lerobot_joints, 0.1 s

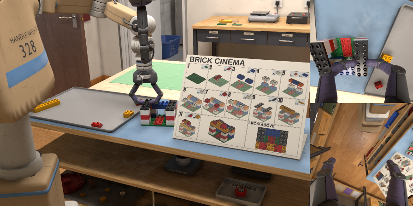R joints 136 13 -110 90 -84 45 71, 374 -165 409, 0 0 -100, 0 100 0, 126, tips 0 -74 146, 0 74 147. L joints 80 50 -103 88 -68 -6 114, 382 380 65, 1 0 -100, -97 24 -1, 18, tips 0 18 127, 0 -17 127. Torso joints 636. Base. Camera 361 -989 594, 4 93 -36, 100 -6 -5
{"right_j1.pos": 136.4, "right_j2.pos": 13.5, "right_j3.pos": -110.1, "right_j4.pos": 89.9, "right_j5.pos": -83.7, "right_j6.pos": 44.6, "right_j7.pos": 70.8, "right_grip.pos": 100, "right_thumb_x.pos": 0.0, "right_thumb_y.pos": -74.4, "right_thumb_z.pos": 146.1, "right_index_x.pos": 0.0, "right_index_y.pos": 73.6, "right_index_z.pos": 146.7, "left_j1.pos": 79.9, "left_j2.pos": 49.6, "left_j3.pos": -103.4, "left_j4.pos": 88.1, "left_j5.pos": -68.3, "left_j6.pos": -6.1, "left_j7.pos": 114.1, "left_grip.pos": 14, "left_thumb_x.pos": 0.0, "left_thumb_y.pos": 18.0, "left_thumb_z.pos": 126.9, "left_index_x.pos": 0.0, "left_index_y.pos": -16.7, "left_index_z.pos": 127.5, "t1.pos": 635.8, "forward.pos": 0.0, "left.pos": 0.0, "turn_left.pos": 0.0}

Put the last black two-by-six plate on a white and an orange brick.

{"right_j1.pos": 136.4, "right_j2.pos": 13.4, "right_j3.pos": -110.1, "right_j4.pos": 89.8, "right_j5.pos": -83.7, "right_j6.pos": 44.7, "right_j7.pos": 70.7, "right_grip.pos": 100, "right_thumb_x.pos": 0.0, "right_thumb_y.pos": -74.4, "right_thumb_z.pos": 146.1, "right_index_x.pos": 0.0, "right_index_y.pos": 73.6, "right_index_z.pos": 146.8, "left_j1.pos": 80.2, "left_j2.pos": 49.6, "left_j3.pos": -104.2, "left_j4.pos": 88.3, "left_j5.pos": -67.9, "left_j6.pos": -6.1, "left_j7.pos": 114.3, "left_grip.pos": 2, "left_thumb_x.pos": 0.0, "left_thumb_y.pos": 15.5, "left_thumb_z.pos": 127.4, "left_index_x.pos": 0.0, "left_index_y.pos": -12.7, "left_index_z.pos": 127.5, "t1.pos": 635.5, "forward.pos": 0.1, "left.pos": 0.0, "turn_left.pos": 0.0}
